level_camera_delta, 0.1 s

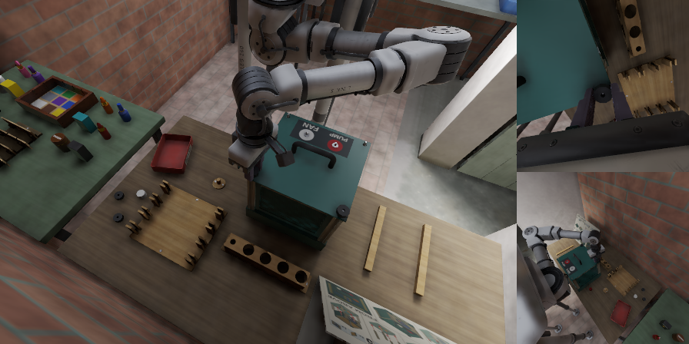R 3 494 325, 0 100 0, -57 0 -82, 26. Base. Camera 748, 3 84 54, 100 -3 0

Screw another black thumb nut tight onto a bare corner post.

R499501501500561500490 B500500500
